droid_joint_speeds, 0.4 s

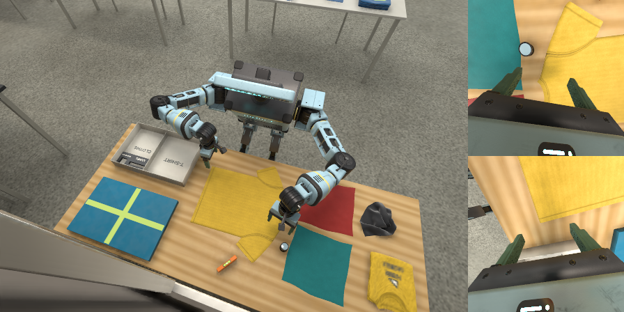R joints 139 43 -88 118 106 -95 -14, 438 -165 137, 0 1 -100, 100 -1 0, 91. L joints 126 36 -79 77 82 -92 23, 656 241 117, 21 -2 -98, -30 -95 -4, 91. Torso joints 305. Base. Camera 991 163 1136, -51 -19 -84, -32 95 -2

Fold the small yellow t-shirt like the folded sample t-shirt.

[-0.09, 0.01, -0.04, 0.04, -0.11, 0.07, 0.01, 0.27, -0.12, 0.23, 0.05, 0.72, 0.10, -0.07, -0.17, 0.27, 0.000, 0.000, 0.000, 0.000]
